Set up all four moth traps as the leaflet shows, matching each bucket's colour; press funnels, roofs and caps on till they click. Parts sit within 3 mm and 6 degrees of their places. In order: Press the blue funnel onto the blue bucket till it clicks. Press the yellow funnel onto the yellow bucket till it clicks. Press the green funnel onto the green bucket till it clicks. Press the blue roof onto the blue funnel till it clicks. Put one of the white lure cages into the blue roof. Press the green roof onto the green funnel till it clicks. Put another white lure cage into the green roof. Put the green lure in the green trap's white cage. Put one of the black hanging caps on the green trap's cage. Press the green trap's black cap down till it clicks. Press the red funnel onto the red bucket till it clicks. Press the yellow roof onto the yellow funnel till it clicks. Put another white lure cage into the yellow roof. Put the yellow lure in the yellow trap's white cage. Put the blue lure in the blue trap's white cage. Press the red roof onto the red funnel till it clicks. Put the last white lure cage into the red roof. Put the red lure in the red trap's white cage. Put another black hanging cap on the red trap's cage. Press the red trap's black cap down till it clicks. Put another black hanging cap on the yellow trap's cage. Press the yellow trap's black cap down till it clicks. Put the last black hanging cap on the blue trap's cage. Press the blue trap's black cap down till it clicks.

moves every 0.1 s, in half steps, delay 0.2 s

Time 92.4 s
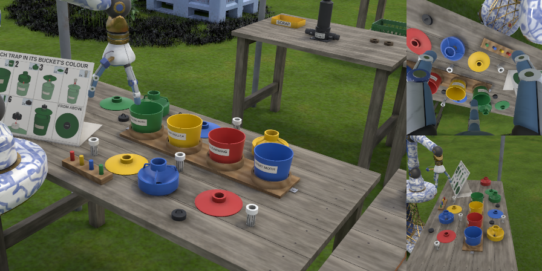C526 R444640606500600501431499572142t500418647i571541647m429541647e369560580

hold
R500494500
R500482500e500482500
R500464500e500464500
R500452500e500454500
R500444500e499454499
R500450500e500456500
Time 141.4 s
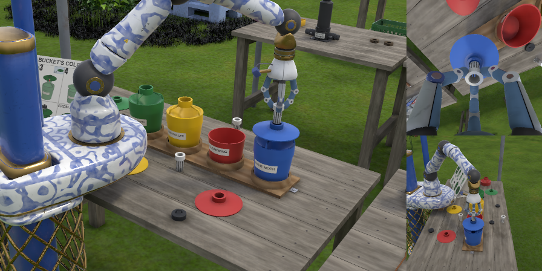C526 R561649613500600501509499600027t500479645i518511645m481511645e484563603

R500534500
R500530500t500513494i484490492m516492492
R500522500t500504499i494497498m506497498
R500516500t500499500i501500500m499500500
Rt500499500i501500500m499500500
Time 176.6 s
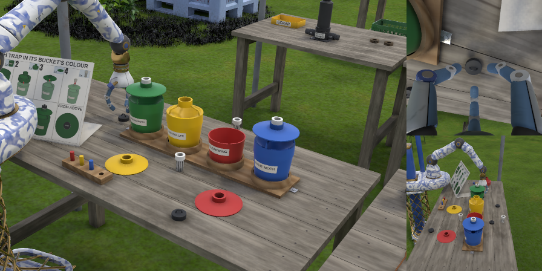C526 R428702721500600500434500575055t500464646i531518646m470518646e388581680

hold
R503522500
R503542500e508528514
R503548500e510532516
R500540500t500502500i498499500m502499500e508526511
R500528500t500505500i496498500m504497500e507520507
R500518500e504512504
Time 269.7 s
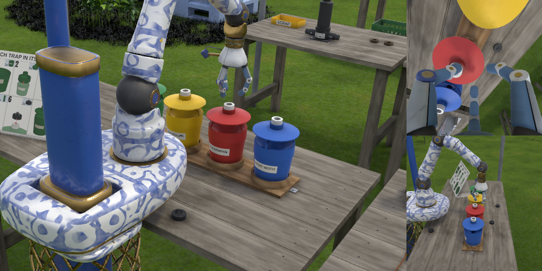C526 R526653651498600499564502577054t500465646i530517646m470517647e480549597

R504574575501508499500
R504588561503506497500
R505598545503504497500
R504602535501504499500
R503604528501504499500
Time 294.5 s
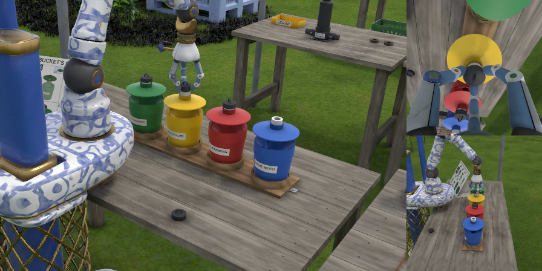C526 R490655664499600500578500563037t500474646i523513646m476513646e438546621

R499510499t500503499i496498499m504498499
R499508499t500499500i500501500m499500500
R500504500t500499500i501501500m499500500
Rt500498500i501501500m499501500
Rt500498500i502501500m498501500
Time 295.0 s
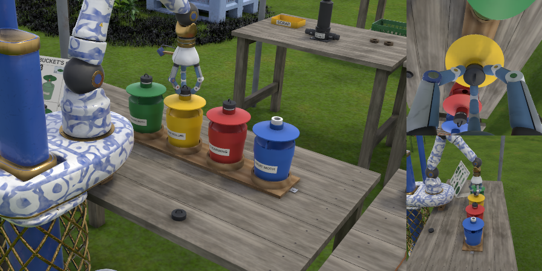C526 R489658663500600500578500562040t500473646i524514647m475514647e439547622

Rt500497500i502501500m498501500
hold
R500494500m499501500
R499470501t500499500i501500500
R497450500
R497460500
R499484499
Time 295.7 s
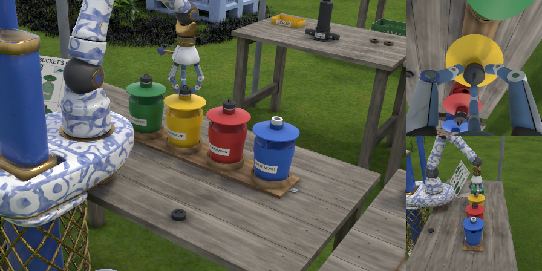C526 R490656664500600500578500563046t500469647i527516647m473515647e438546621

hold
Rt500503500i498499500m503498500
R500500500t500508500i493496500m508496500
Rt500512500i490494500m511494500
Rt500502499i497498499m503498499
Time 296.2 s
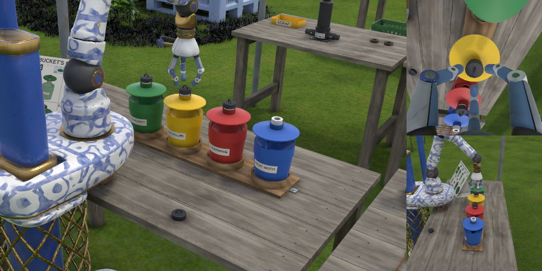C526 R489650664500600500578500563046t500469647i527515647m473515647e437545618

Rt500505498i492496497m508495497
Rt500504500i497498500m503498500
Rt500502500i498499500m503498499
Rt500504499i496497498m505497498
Rt500501501i499500501m500500501
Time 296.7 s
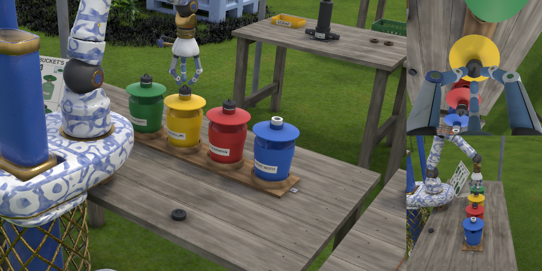C526 R489651664500600500578500563024t500479645i517510645m483509645e437545618

Rt500502500i498499500m502499500
Rt500499501i502501502m498501502
Rt500501500i499499500m502499500
R500502500t500500501i501500501m499501501
R500510500
R500518500
R500522500
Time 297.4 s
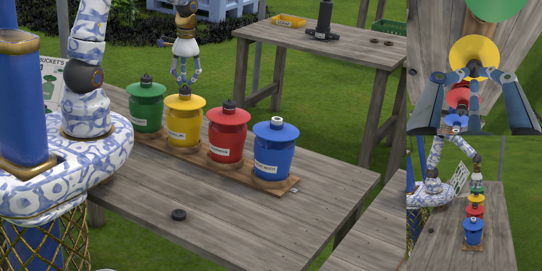C526 R489651664500600500578500563019t500482646i516509646m486508646e437545619

R500524500
R500524500
R500526500i500501500m499501500
R500532500
R499536499
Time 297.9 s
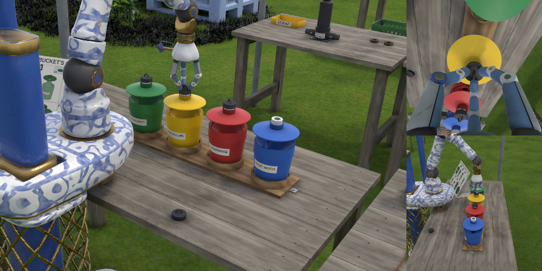C526 R489655664500600500578500563021t500481647i516509646m485509646e438546621

R500536500t500501500
Rt500504498i496498499m504498499
Rt500506498i494497498m506496498
hold
R501530501t500505499i496497500m504497500
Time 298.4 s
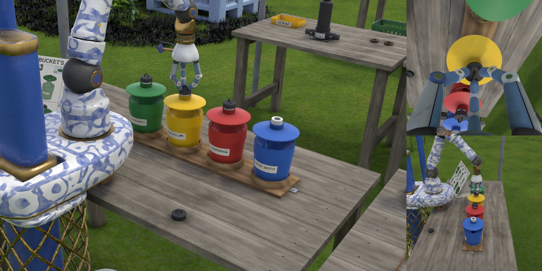C526 R489655664500600501578500563021t500481646i516509645m484509645e439546621

R503518503t500502500i501500501m501498501
R503504503t500496501i506503502m496501502
R501488501501500499500t500493502i510506503m492503503
R500474500
R499470496t500491501i510506502m490505502
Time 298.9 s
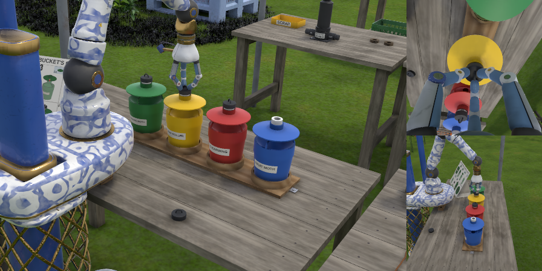C526 R489655664499600500578501562019t500481645i514508644m485509644e438546621

R503474489t500488500i511506501m489506501
R509474472i509505500
R510476451
R513488425
R518506407
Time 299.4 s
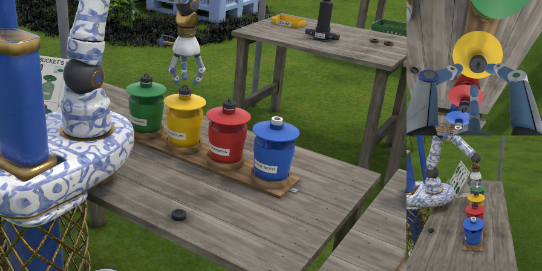C526 R490648659500600500578500562051t500466647i529517647m471517647e436544616

R518526401
R516542403
R514550405497502500500
R509554407
R507556407
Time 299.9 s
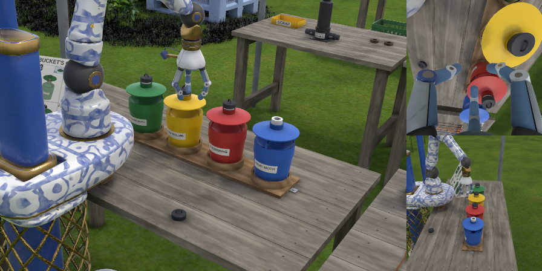C526 R495653635500600501578499562054t500465647i530517646m470517647e434543608

R505554408
R501556407
R498556407
R495556407
R492554407
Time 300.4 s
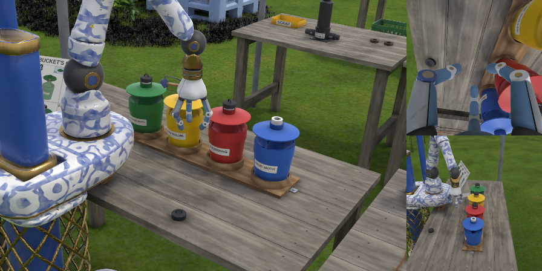C526 R496668611500600500579500562054t500465647i530517646m470517647e441544608

R490556407
R487556407
R484554409499500501500
R481554409e558528451
R481554409e554532438
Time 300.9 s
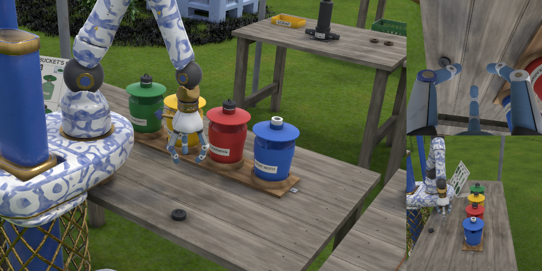C526 R494683586500600500579500561054t500465647i530517646m470517647e456549603

R480554414e546534427
R482550428
R486546446
R492536466
R494524483500502500500
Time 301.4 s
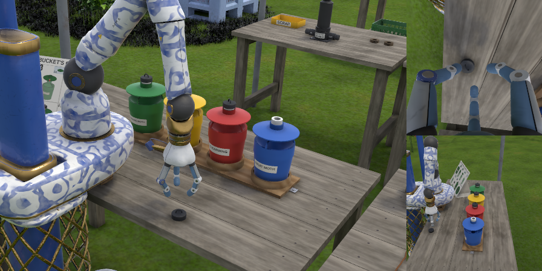C526 R489697565500600500579500561054t500465647i530517646m470517647e469557586

R497512494
hold
hold
hold
hold
hold
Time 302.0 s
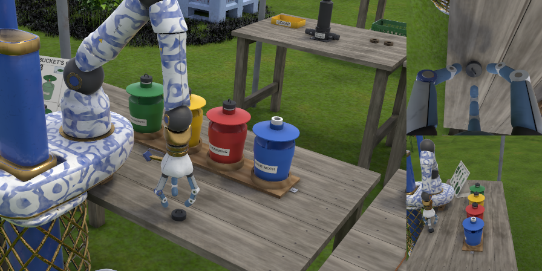C526 R488701561500600500579500561054t500465647i530517646m470517647e472561578

hold
R507520496
R513542493
R511548494
R506540497t500503500i498499500m503498499
R500528500t500505500i496498500m505497499
R500518500t500505500
